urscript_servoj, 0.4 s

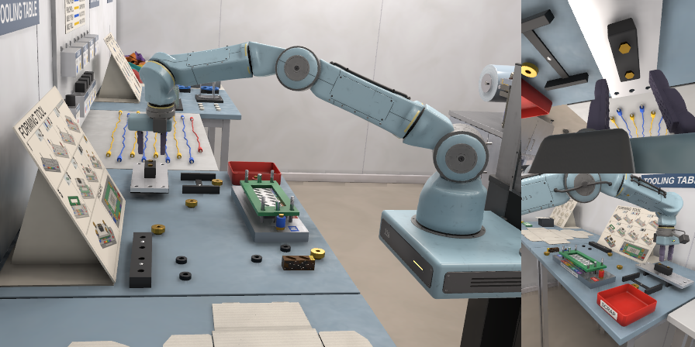R joints 23 63 10 41 -43 90 -128, 717 -266 96, -2 -13 -99, 100 -6 -1, 42. Torso joints 510. Base. Camera 748 1255 480, -18 -94 -27, -98 17 7
servoj([0.4023, 1.0954, 0.1674, 0.7152, -0.7511, 1.5719, -2.2313])
rq_move(107)
set_torso([0.510])
set_base([0.000, 0.000, 0.0000])

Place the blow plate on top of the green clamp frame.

servoj([0.4030, 1.1157, 0.1717, 0.6982, -0.7549, 1.5560, -2.2684])
